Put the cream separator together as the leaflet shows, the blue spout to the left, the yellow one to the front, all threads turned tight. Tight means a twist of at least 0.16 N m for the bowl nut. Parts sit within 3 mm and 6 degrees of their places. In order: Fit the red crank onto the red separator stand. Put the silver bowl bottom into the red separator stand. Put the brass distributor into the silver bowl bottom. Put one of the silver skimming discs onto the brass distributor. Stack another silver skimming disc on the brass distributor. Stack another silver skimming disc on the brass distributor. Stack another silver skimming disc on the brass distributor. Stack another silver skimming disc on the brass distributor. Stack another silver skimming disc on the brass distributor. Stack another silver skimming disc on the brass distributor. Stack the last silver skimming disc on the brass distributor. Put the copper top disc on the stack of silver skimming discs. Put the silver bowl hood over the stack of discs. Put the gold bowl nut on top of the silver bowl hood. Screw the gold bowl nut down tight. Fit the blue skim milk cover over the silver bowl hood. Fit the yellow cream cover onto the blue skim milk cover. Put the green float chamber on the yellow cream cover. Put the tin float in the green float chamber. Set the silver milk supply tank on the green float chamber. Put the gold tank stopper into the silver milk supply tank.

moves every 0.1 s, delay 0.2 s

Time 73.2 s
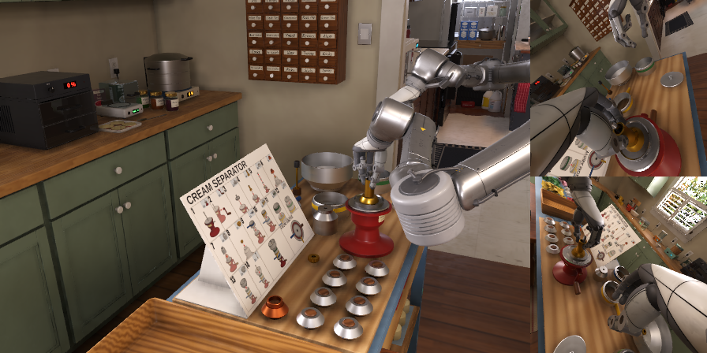C521 R594606602500600500404500473030t515528634i526574635m507574636r489543571e686571661 L565620546498600503527503404016t516466633i526433635m508434635r489454560e565590430

L500504498t494475490
Lt494474490
Lt494474490
Lt494474490i497512496m498514493
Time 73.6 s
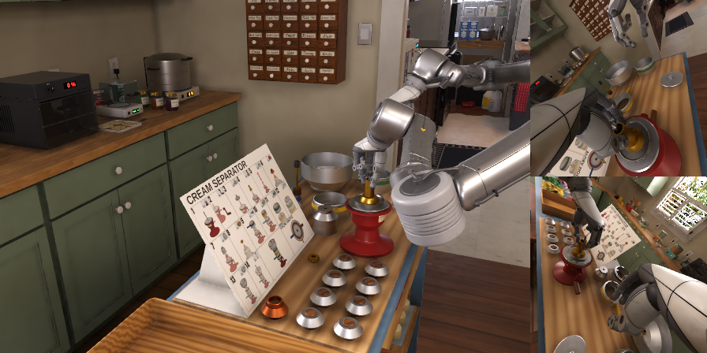C521 R594606602500600500404500473030t515528634i526574635m507574636r489543571e686571661 L565621546498600503527504404016t516466633i526433635m508434635r489454560e565590430

Lt494474490
L500502498t494474489
L500500498t494472489i498513496m500515493
Lt494473489
Lt494473489
Lt494473489
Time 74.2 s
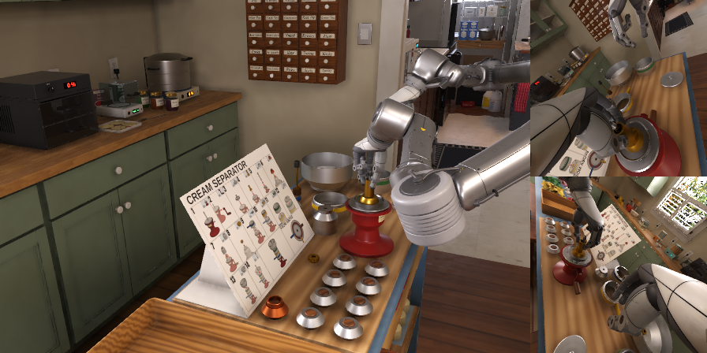C521 R594606602500600500404500473030t515528634i526574635m507574636r489543571e685571661 L565621546498600503527503404016t516466633i526433635m506434634r489454560e565590430

Lt494473489m499515493
Lt497476491i498511496m499513494
Lt497489497i499505499m499506498
Lt500501500i500499500m499500500
Lm500499500
Li500499500
Lt500500499i500499500m501499500
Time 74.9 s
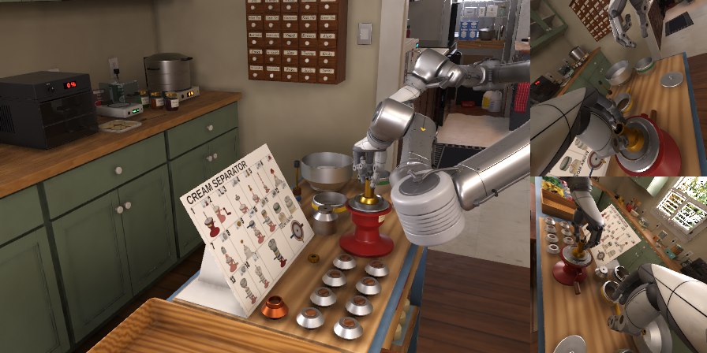C521 R594606602500600500404500473030t515528634i526574635m507574636r489543571e686571661 L565620546498600503527503404019t516467633i527432635m507433635r489454560e565590430

Lt500501500i500498500m500498500
Lt499505500i499494500m500493500r500501502
Lt498511501i499491500m500488500r500501505
L500501499t498512501i499489500m500488500r500503507
Lt498512501i500489500m500489500r500502507
Lt498511500i500489500m500490500r500501506
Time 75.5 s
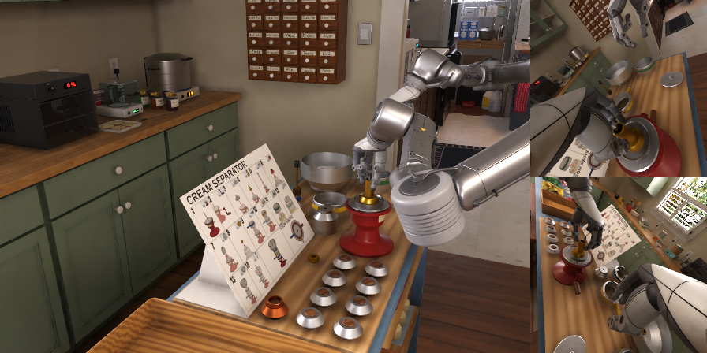C521 R594606602500600500404500473030t515528634i526574635m507574636r489543571e686571661 L565621546498600503527503404035t514475634i526424635m507423635r489455563e565590430

Lt499509500i500490500m500491500r500500504
hold
Lr500500501
hold
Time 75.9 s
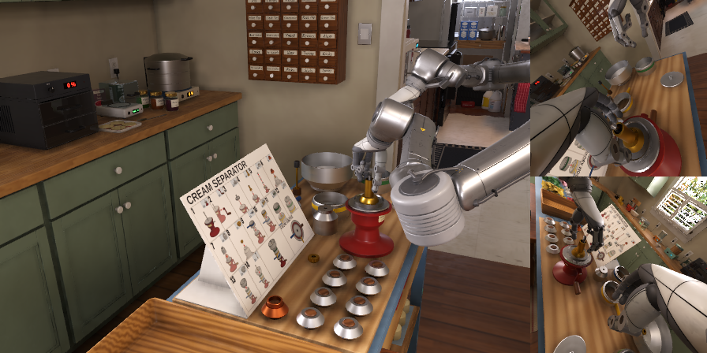C521 R594606602500600500404500473030t515528634i526574635m507574636r489543571e686571661 L564621546498600503527503404061t512488634i526411636m507411635r489456570e565590431

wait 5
L501490498
L501475497
L500465487
L498465474
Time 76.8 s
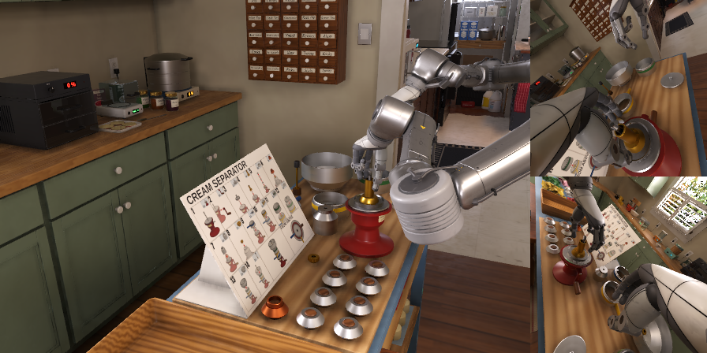C521 R594606602500600500404500473030t515528634i526574635m507574636r489543571e686571661 L565618546498600503527503404064t512489634i526409635m507409635r489456571e565589431

L497479459
L496500449
L495519445499500499500
L495528448
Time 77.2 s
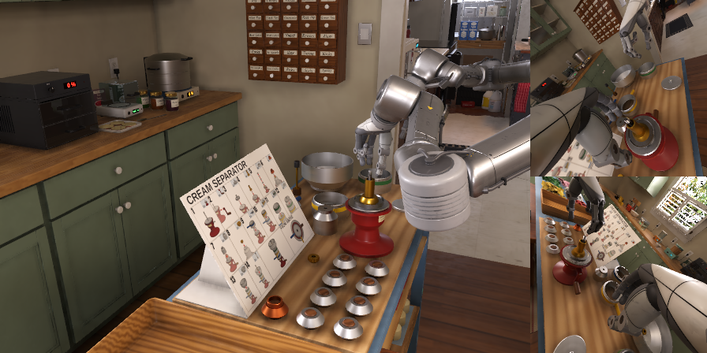C521 R594606602500600500404500473030t515528634i526574635m507574636r489543571e686571661 L564606535498600503527504404064t512489634i526409635m507409635r489456571e564579422

L496537456499501499500
L497545464
L498551474499500499500
L499554482
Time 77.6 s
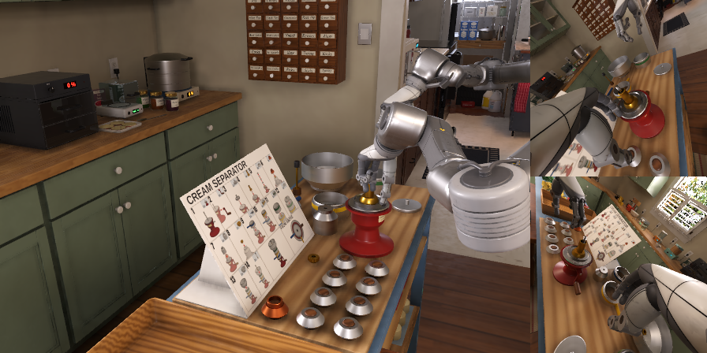C521 R594605602500600500404500473030t515528634i526574635m507574636r489543571e686571661 L563619515499600503526503404064t512490634i526409635m507409635r489456571e577576400

L500555489
L500555494
L500546497
L501535499
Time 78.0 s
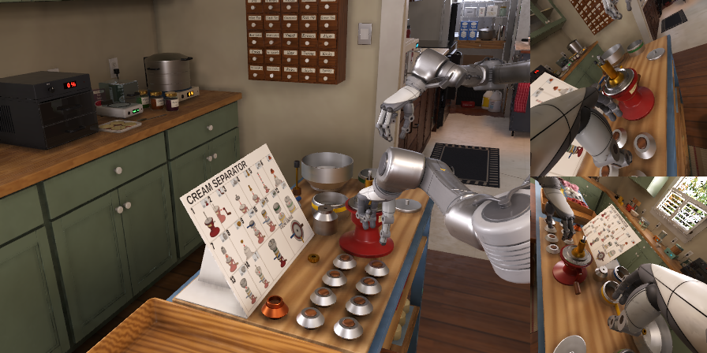C521 R594606602500600500404500473030t515528634i526574635m507574636r489543571e686571661 L563641509500600502526502404064t512490634i526409635m507409635r489456571e586585395

L501521499
hold
hold
hold
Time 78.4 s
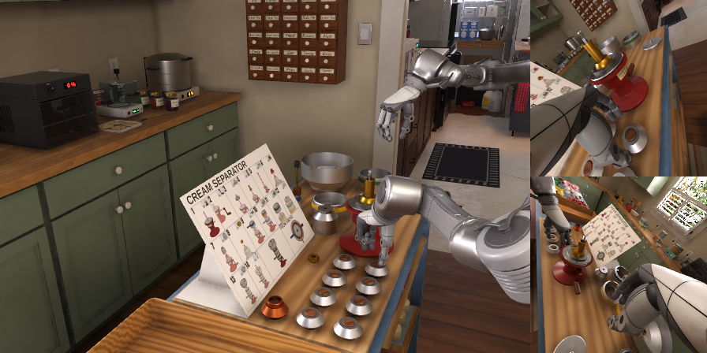C521 R594606602500600500404500473030t515528634i526574635m507574636r489543571e686571661 L563653509500600502526502404064t512490634i526409635m507409635r489456571e589594396

L503511499m500499500
L506520500t500501500i500498500m500498500
L505522500
L503519499t500501500
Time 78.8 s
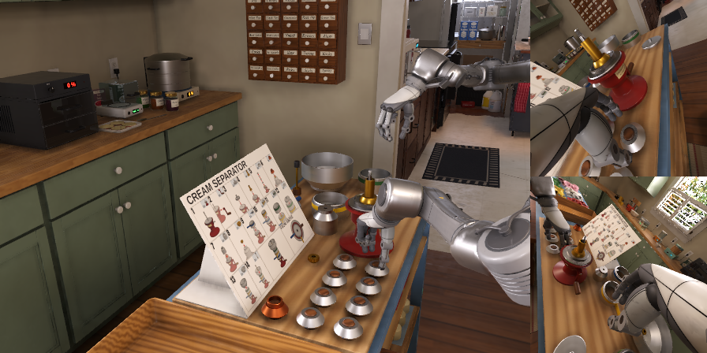C521 R594606602500600500404500473030t515528634i526574635m507574636r489543571e686571661 L563656509500600502526502404064t512490634i526409635m507409635r489456571e590595396

L500515498
L500511498
hold
L501502499
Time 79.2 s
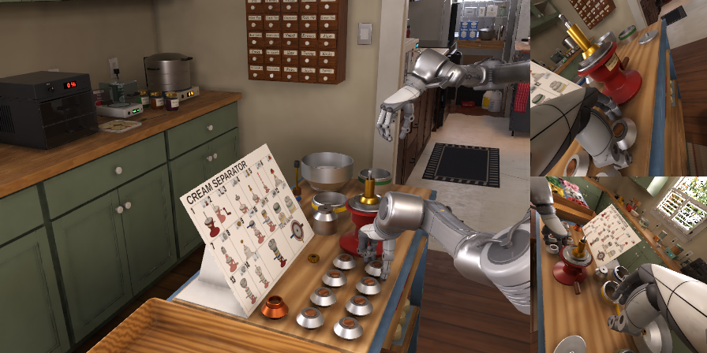C521 R594606602500600500404500473030t515528634i526574635m507574636r489543571e686571661 L564663509500600502526502404067t512490634i526407635m507407635r489456571e593600398

hold
hold
L500501498499500500500t500498500i500502500m499502500
L499501498t501495500i500505500m499505500
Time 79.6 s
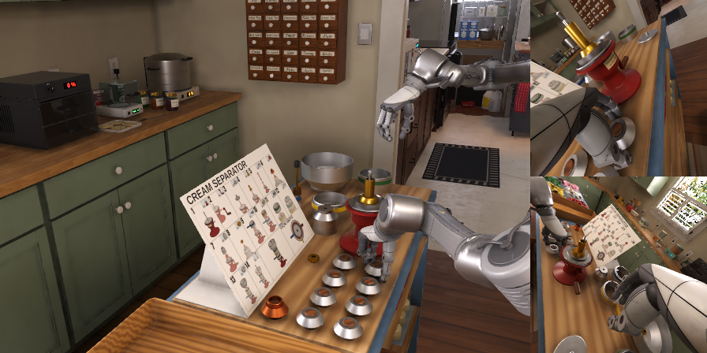C521 R594606602500600500404500473030t515528634i526574635m507574636r489543571e686571661 L564664509500600502526502404067t512490634i526407635m507407635r489456571e593601398

Li500508500m500505500
L500501499t501496500i500505500m500505500
Lt501496500i500505500m500505500
Lt500501500i500501500m500501500
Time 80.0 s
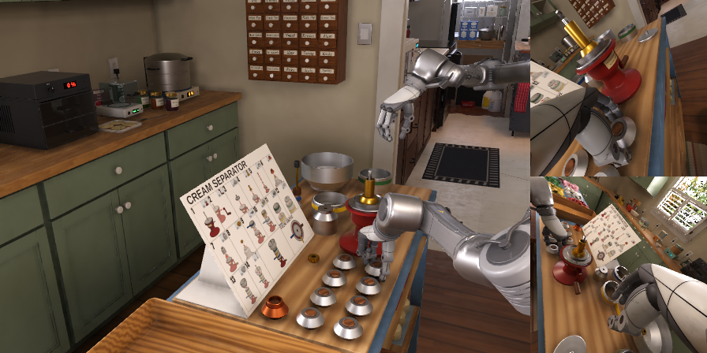C521 R594606602500600500404500473030t515528634i526574635m507574636r489543571e686571661 L564664509500600501526501404058t513486634i526413636m507412635r489456571e592600398

Lt500493499i499504499m500502499r500500499
Lt501484498i499508499m500506499r500500497
Lt501477497i499511499m500509498
Lt501480497r500500497
Lt501478496i499514498m500511497r500500497
Lt501478496m500511498r500500497
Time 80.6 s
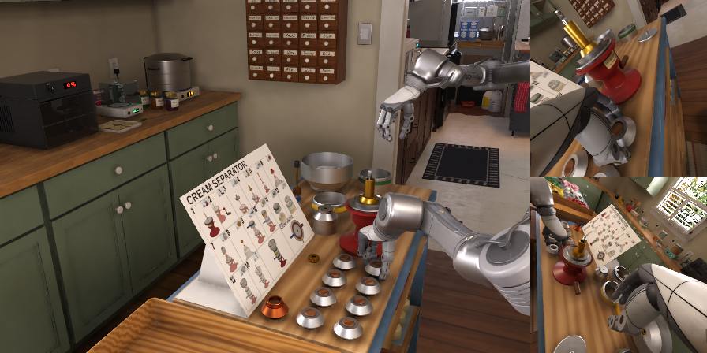C521 R594606602500600500404500473030t515528634i526574635m507574636r489543571e686571661 L564664509500600501526501404052t513484634i526415635m507415635r489456569e592601398

L501499498t501478496r500500497
L501492498t501478496r500499497
L501482498501500500500t501478496r500499497
L500473499t501478496i498513498r500499497
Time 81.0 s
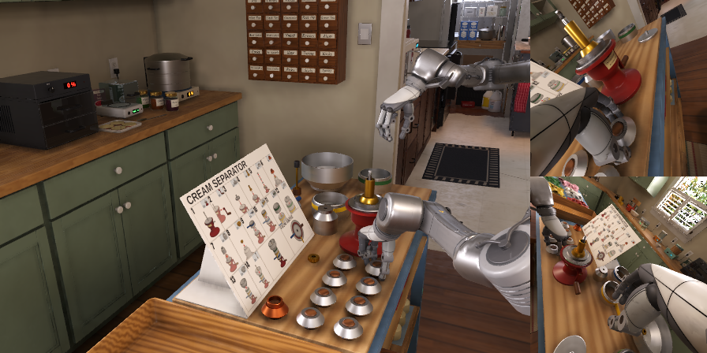C521 R594606602500600500404500473030t515528634i526574635m507574636r489543571e686571661 L564663509500600501526501404052t513484634i526415635m507416635r489456565e592600398

L500465500t501478496r500499498
L500457503t501478496r500499498
L500451506499500499500t501478496r500498499
L499448511499500498500t501478496
